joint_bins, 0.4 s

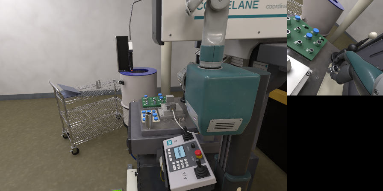R joints -44 21 98 97 39 -79 11, -85 -700 125, 0 0 -100, 4 -100 0, 17, tips 15 32 124, 24 65 125, 6 64 125, -10 42 57, -22 41 51. Torso joints 788. Base. Camera 293 559 610, -2 -93 -36, -100 3 -3

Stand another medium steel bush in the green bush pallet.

134 173 111 77 132 144 112 8 128 128 128 128 128 128 128 128 128 128 129 127 128 128 128 128 128 128 128
